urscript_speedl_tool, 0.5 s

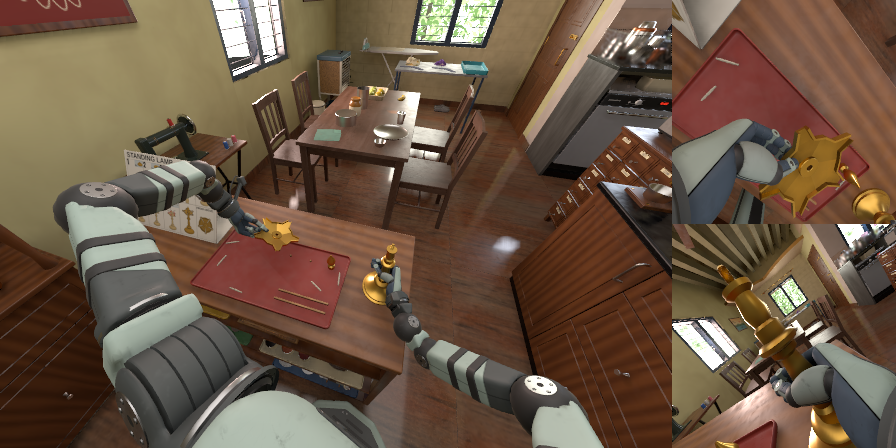R 121 593 400, -74 2 68, 68 -2 74, 0, tips 12 40 102, 17 43 106, 4 37 103, -10 38 102. L -229 540 487, 89 43 -15, 42 -90 -11, 0, tips 13 -36 103, 19 -47 104, 5 -45 104, -8 -36 47. Base. Head 33 46. Camera 1548, 0 72 69, 100 0 0

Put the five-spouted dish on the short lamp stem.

speedl(in_tool([0.000, 0.000, 0.000, 0.00, 0.00, 0.00]), a=5) # right
rq_move(255) # right
set_thumb([0.000, 0.000, 0.000]) # right
set_index([0.000, 0.000, 0.000]) # right
set_middle([0.000, 0.000, 0.000]) # right
set_ring([0.000, 0.000, 0.000]) # right
speedl(in_tool([0.005, 0.205, 0.154, -0.23, -0.27, 0.22]), a=5) # left
rq_move(255) # left
set_thumb([0.000, 0.000, 0.000]) # left
set_index([0.000, 0.000, 0.000]) # left
set_middle([0.000, 0.000, 0.000]) # left
set_ring([0.000, 0.000, 0.000]) # left
set_base([0.000, 0.000, 0.000])
set_head([0.00, 0.00])
